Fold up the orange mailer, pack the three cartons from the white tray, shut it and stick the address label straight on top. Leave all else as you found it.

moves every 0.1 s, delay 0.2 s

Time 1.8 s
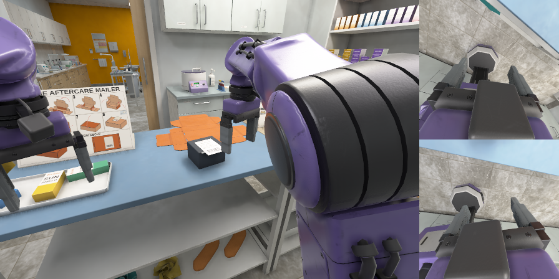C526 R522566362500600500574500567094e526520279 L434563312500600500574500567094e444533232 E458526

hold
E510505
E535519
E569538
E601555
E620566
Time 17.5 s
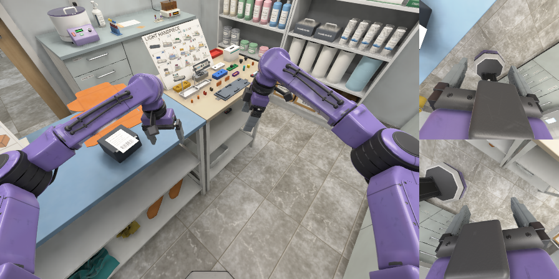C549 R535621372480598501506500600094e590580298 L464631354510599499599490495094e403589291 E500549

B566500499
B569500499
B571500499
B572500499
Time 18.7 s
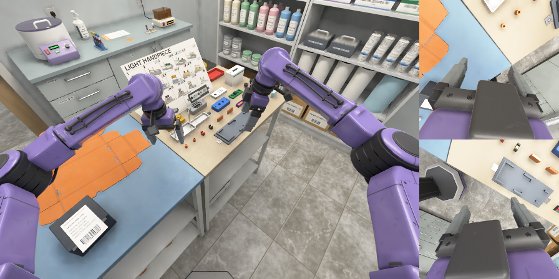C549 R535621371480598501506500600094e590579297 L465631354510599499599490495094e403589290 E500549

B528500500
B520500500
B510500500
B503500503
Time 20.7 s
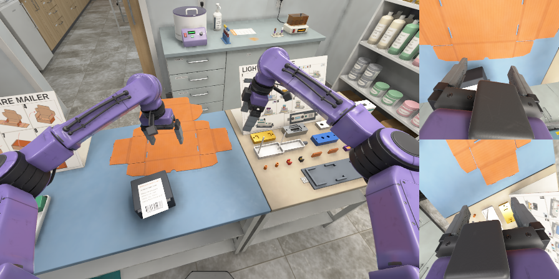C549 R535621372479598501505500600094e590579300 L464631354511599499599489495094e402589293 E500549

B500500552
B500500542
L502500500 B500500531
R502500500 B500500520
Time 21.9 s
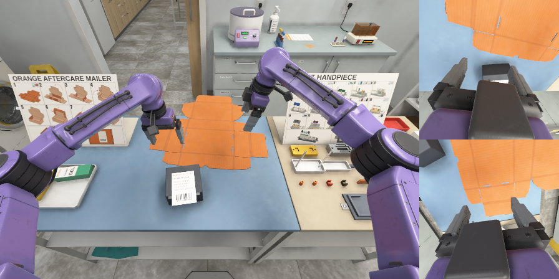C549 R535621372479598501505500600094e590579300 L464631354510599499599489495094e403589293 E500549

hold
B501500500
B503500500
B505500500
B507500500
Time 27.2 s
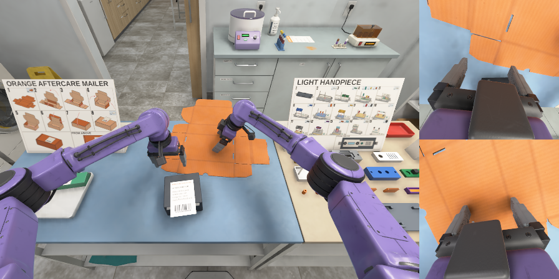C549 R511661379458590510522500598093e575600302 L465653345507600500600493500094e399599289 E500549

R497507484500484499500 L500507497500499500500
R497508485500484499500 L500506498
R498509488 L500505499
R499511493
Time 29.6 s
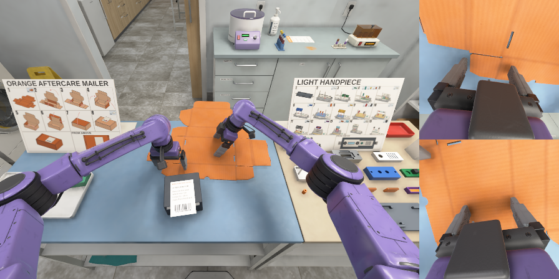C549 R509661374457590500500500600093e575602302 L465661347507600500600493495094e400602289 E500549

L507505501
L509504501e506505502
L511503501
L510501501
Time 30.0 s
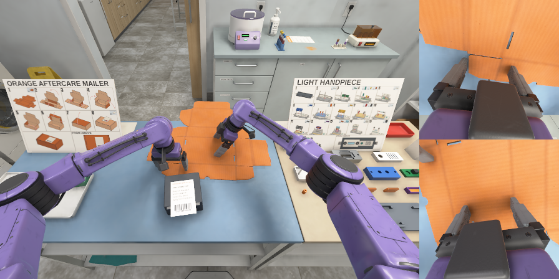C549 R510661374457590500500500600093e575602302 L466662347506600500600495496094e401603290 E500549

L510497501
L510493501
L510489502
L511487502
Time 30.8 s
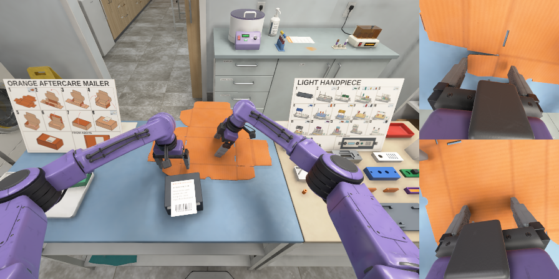C549 R510661374458591500499500600093e575602302 L468658346504600500600496497094e403601292 E500549

L532475501500501496500
L537479501500501495500
L540487501500501494500e519498511
L541495501500501494500e521504510
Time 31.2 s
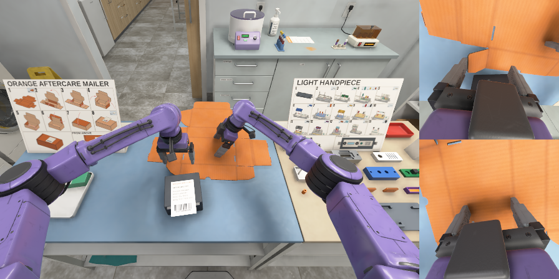C549 R510661374457590500499500600093e575602303 L474648346505600500600495497094e405598295 E500549

L535505501500501493500
L526514502500501493480
L515523502499501492500
L507531502499501492461
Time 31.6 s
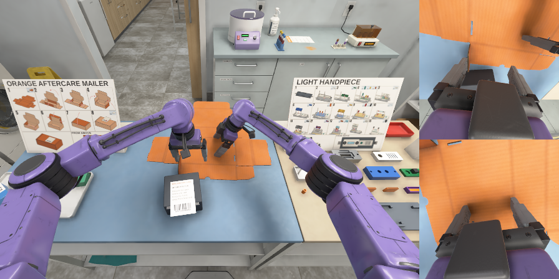C549 R509661374457590500499500600093e574602303 L486644346510600500599490496094e412596298 E500549

L500534502500500493500e494523490
L498529502500500494481e494520490
L499526502e497517492
L502522502
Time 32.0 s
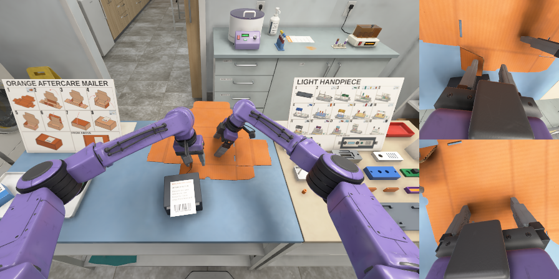C549 R509661374457590500499500600093e575602302 L489653345517599499599483496036e413601297 E500549

L502518502
L501511502
L498493502
L493477502
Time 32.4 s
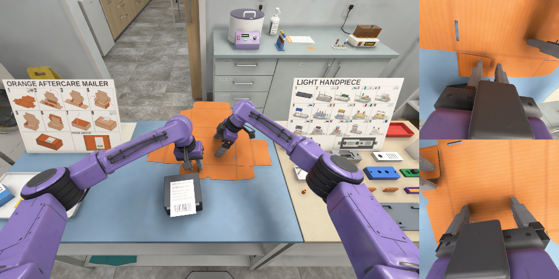C549 R509661374457590500499500600093e575602302 L489660345519598499598481496030e412606295 E500549

L484463503500500501500e487483500
L476460507
L474470525
L475485545501500501523e509490508
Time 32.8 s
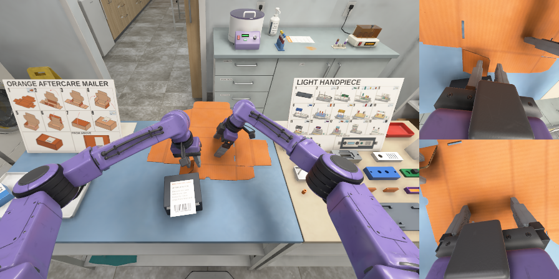C549 R509661374457590500499500600093e575602302 L486652346519598500598482496030e410603295 E500549

L476501561505500503500e518496510
L475511568511500505539e520502509
L473517569515499506500e518505506
L472520570518499506517e518505506
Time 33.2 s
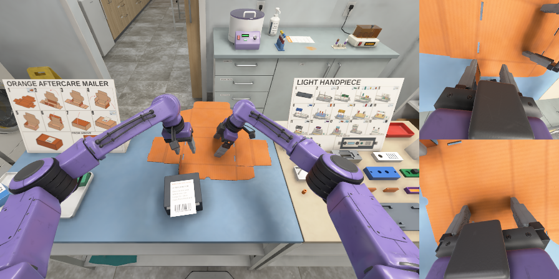C549 R509661374457590500499500600093e575602302 L478647358517599502598483495067e410599297 E500549

L473522570517499506500e523505506
L478522569516499505500e531502510
L486520562e543499512
L493518553507499502500
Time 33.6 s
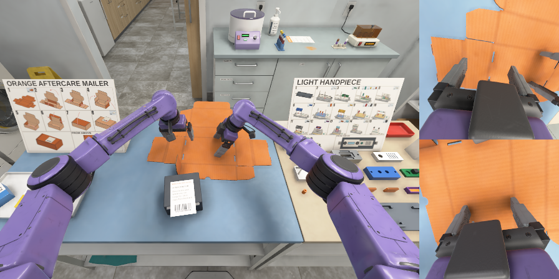C549 R509661374457590500499500600093e575602302 L469653380510598519599491494094e417600299 E500549

L497513535
L499508519
hold
hold
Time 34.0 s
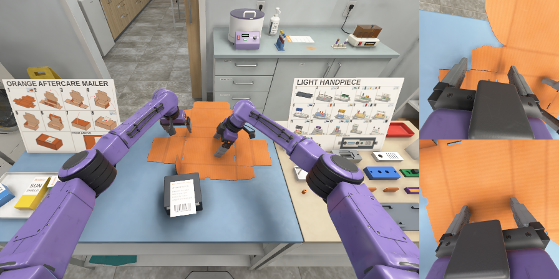C549 R509661374457590500499500600093e575602302 L467658395508596525600493494094e432599303 E500549

L500502503
hold
hold
L501506501499500500500
L502509500498500500500
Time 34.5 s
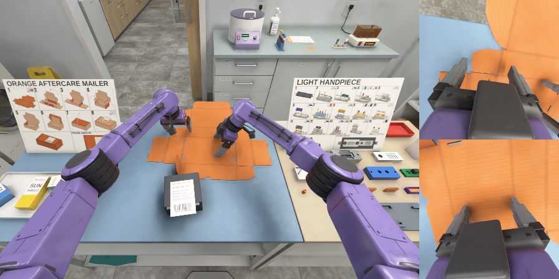C549 R509661374457590500499500600093e575602302 L467658396508596527600493494094e434598303 E500549

L503512499
L503511500
L503510501
L504508502
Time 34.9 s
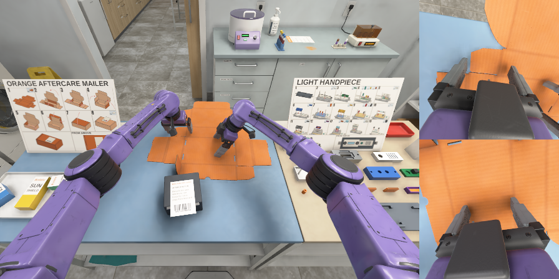C549 R509661374457590500499500600093e575602302 L467660395508596525600493494094e435599303 E500549

L506506502
L509504502
L510503502
L509501502
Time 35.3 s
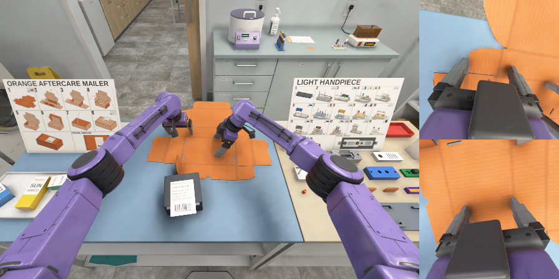C549 R510661374457590500499500600093e575602302 L468662395507597525600494494094e437599304 E500549

L509497502
L510494501
L511490501
L512488501
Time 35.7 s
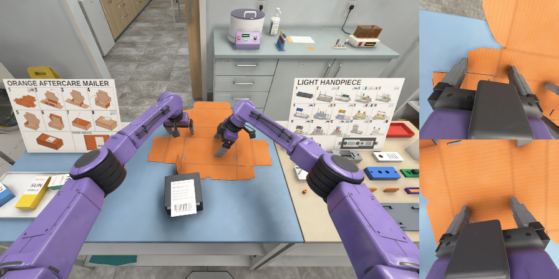C549 R510661374458591500499500600093e575601302 L469661395506597525600495495094e439599304 E500549

R499515499 L514484501499500498500
L516480501
R498515499 L521476501500500497500
L526475500502500497500e499495501
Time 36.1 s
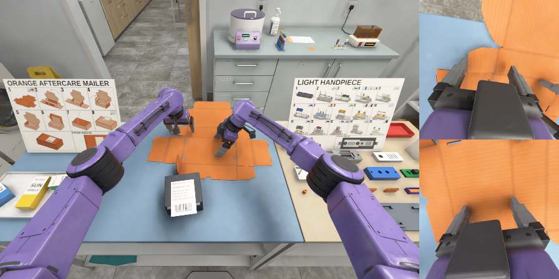C549 R510661374458591500499500600093e576601302 L470657395505597525600496495094e438597304 E500549

L533476500502501496500e503497500
L538481500503501495500e507498501
L541489500503501494500
L541496500504501494500
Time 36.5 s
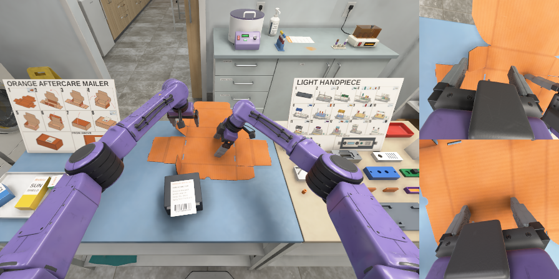C549 R510661374457590500499500600093e575601303 L477647395506596527600496494094e438594305 E500549

L535506500504501493500
L526515501503502493480
L515524501502502492500
L507530502500502492468
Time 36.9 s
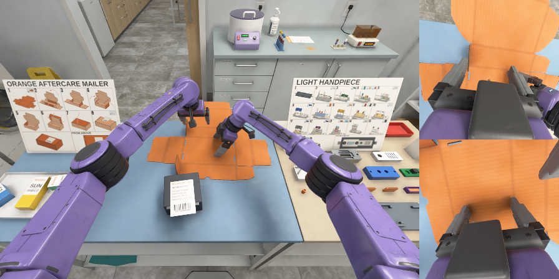C549 R509661374457590500499500600093e574602303 L488644395511594532599491493094e441593305 E500549

L499532503
L499529503499501495480
L499527503
L502523503498501498500
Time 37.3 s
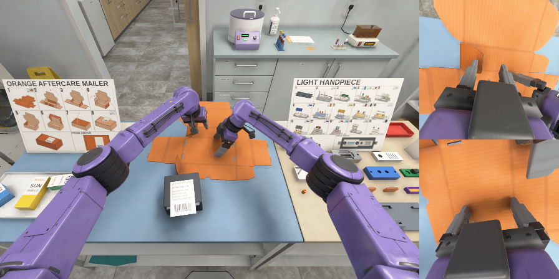C549 R509661374457590500499500600093e575602302 L491653394518593532598484491037e440597304 E500549

L502519502
L501511502e508505498
L497494502500500500500e494502499
L493478502501500500500e483498500
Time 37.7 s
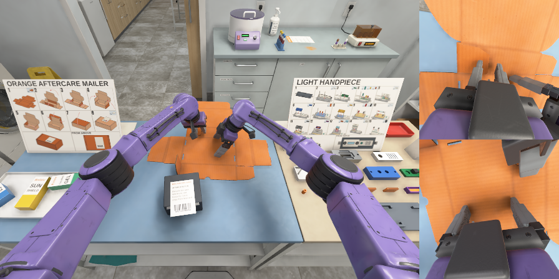C549 R509661374457590500499500600093e574602302 L491659394520593531598482490030e443599304 E500549

L484464503501499501500
L477460502500500502500
L479468494496506503500
L486480484492513503500
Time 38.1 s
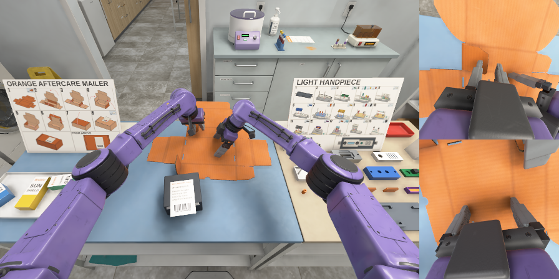C549 R509661374457590500499500600093e575602302 L487650394519593532598483490030e437598304 E500549

L493490476489519504500
L496496474488521504505e498499500
L497500479492523503500
L499502486496524502507
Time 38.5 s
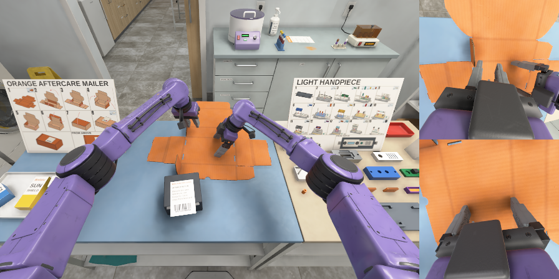C549 R509661374457590500499500600093e575602302 L484644389520595522596485478030e433595304 E500549

L499504491500525501500
L500504494502525500506
L500505495503525499500
L500505496504525499505e494509497
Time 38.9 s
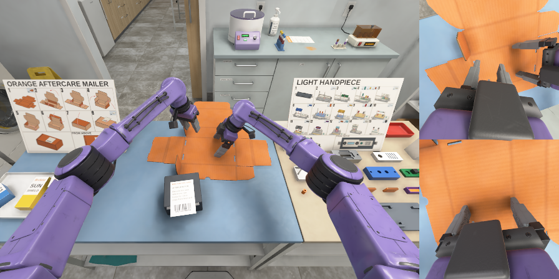C549 R509661374457590500499500600093e574602302 L484644383522597513588486454047e431596304 E500549

L500506496504525499500
L501506496504524499500
L501505498503517499500
hold
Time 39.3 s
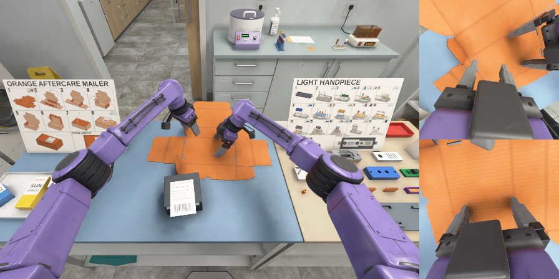C549 R509661374457590500499500600093e575602302 L484645381526596511571488431052e429598303 E500549

hold
L499502502
hold
hold
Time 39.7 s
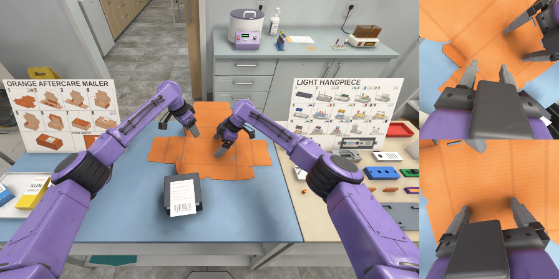C549 R509661374457590500499500600093e575602302 L484646380528595510562489423052e428599302 E500549

R499509499 L503506500501508499509
R500503499500501499500 L507510498503516498517
R505497500499507499500 L511514495505522496500
R511492500497515498500e519497497 L512514494505524496509e503513496
R518488501497522498500e525495496 L512513492506525496500
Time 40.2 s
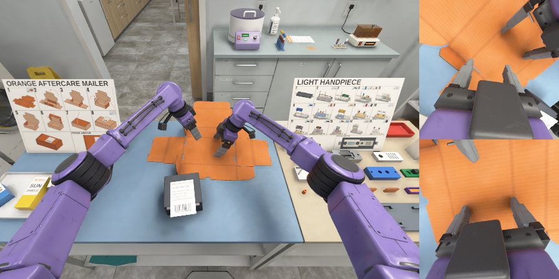C549 R510661373458591500501500600094e576601301 L486648379531595508551490415069e428601301 E500549

R520484501496525498500e525492496 L512513491506525496508
R521484502497526498500e525489496 L512513491506525496500
R520485503496526498500e522489495 L512514491505525496509
R519487504496526498500 L512514492505525496500
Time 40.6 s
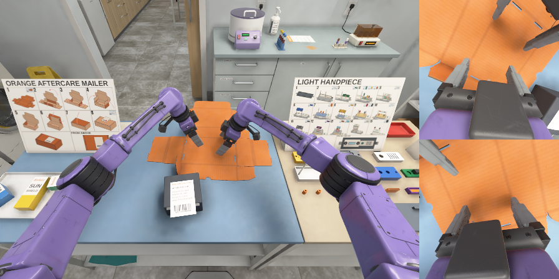C549 R515657373460592506523503597094e582600300 L489651377537593505529494404086e429604300 E500549

R520489505496525498500 L511514492505523496500
R520491506496525498500 L508514494504517497500
R520492508496525498500 L504514497
R520494510496525498500 L501513499
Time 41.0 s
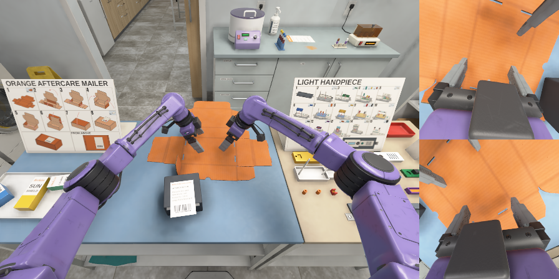C549 R521653374465593513550506586094e589596299 L493656374541591499501498400094e432606300 E500549

R519496512496525498500e502493500 L500512500
R519499514496526498500e499494501 L500511500
R519500516497526498500e496496502 L500510499
R519502517497526498500e493497503 L500509499
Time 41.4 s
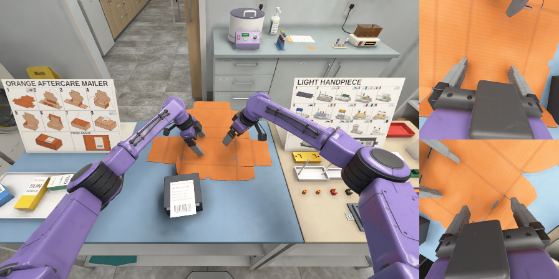C549 R528651378473594519575509566094e591592299 L494660373542591498496500400094e433608299 E500549

R519503517497525498500 L500509500
R517505517496525498500 L500511500
R516507518496525498500 L500513500
R513510519496525498500
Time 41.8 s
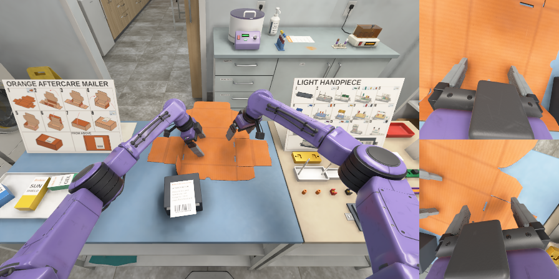C549 R534652384481596522591509541094e588591301 L494662374543590498496500400094e434608300 E500549

R510514518496526497500
R507517518497526497500
R504518516497524497500
R502514513498517498500
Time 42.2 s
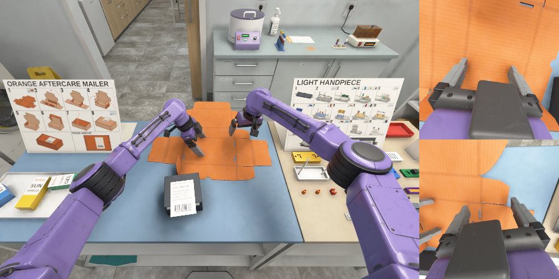C549 R538655389488597522598508517094e583591303 L494662374543590498496500400094e434608300 E500549

hold
R501504504500504500500
R501502502
hold
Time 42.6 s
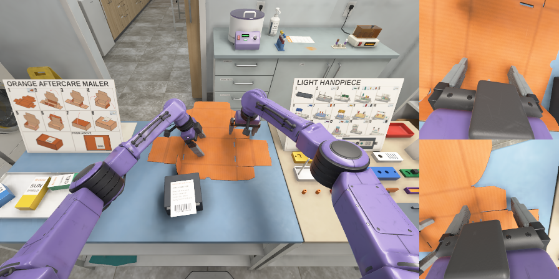C549 R539658392494598521600506498094e573591305 L494662374543590498496500400094e434608300 E500549

hold
R500505501498500500500
R501509500
R500511500
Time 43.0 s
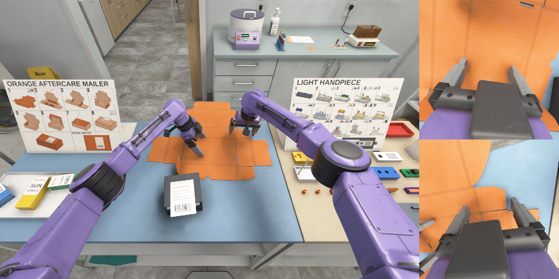C549 R539659392494597522600507497094e574591305 L494662374543590498496500400094e434608300 E500549

R499511501
R497510502499500500500
R495508502
R493506502
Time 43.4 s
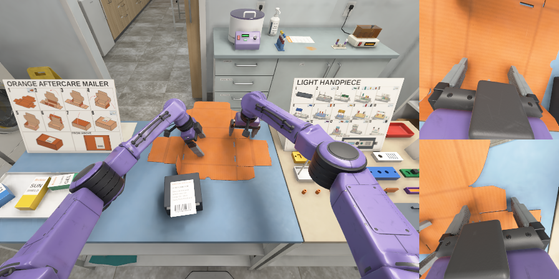C549 R539661392494598520600507497094e573592305 L494662374543590498496500400094e434608300 E500549

R491504502
R490503502
R490501502 L500513500
R493498502
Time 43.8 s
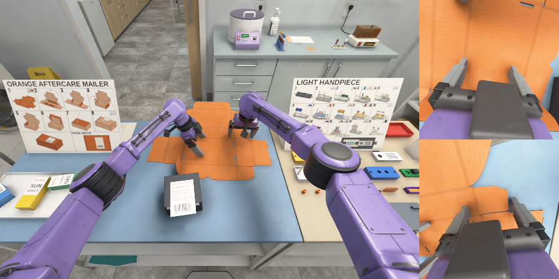C549 R537662392495598520600505497094e569593305 L493662374542591498496500400094e434608300 E500549

R493494502e501499501
R493490502e503499500
R491487502
R490484502
